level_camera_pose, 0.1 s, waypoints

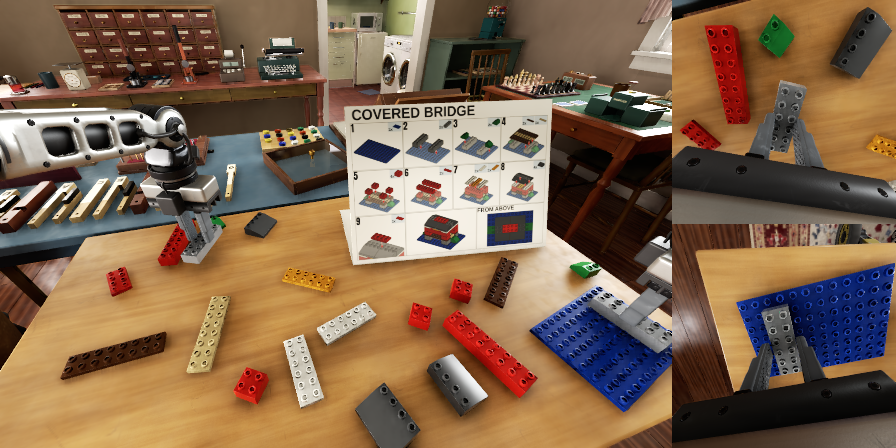R 466 367 253, 0 100 0, -89 0 -46, 33. L -265 348 413, 0 100 0, 99 0 -14, 25. Base. Camera 408, 0 62 79, 100 0 0
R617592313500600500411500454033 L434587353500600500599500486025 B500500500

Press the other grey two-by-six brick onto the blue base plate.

R615589312500600500412500453033 L431578352500600500600500502015
